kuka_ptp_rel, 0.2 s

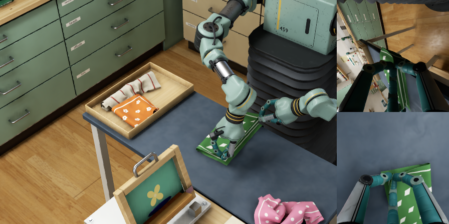R joints 90 -5 -101 62 -130 96 -16, 598 68 24, 24 -9 -97, -55 -83 -6, 0, tips 0 -10 144, 5 4 143, -6 4 143. L joints 25 43 -35 134 -128 80 153, 359 59 25, 11 -78 -62, -37 54 -75, 0, tips 0 11 145, 5 -4 143, -6 -3 143. Torso joints 303. Base. Camera 1591 826 1324, -53 -53 -66, -68 73 -5

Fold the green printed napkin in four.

R: GRIP(15.8)
R: SET_thumb({thumb_x 0.0, thumb_y -14.6, thumb_z 4.5})
R: SET_index({index_x 17.0, index_y 9.6, index_z 6.6})
R: SET_middle({middle_x -16.7, middle_y 9.6, middle_z 7.6})
L: GRIP(15.9)
L: SET_thumb({thumb_x 0.0, thumb_y 14.6, thumb_z 5.1})
L: SET_index({index_x 16.5, index_y -9.5, index_z 7.2})
L: SET_middle({middle_x -16.8, middle_y -10.0, middle_z 8.1})
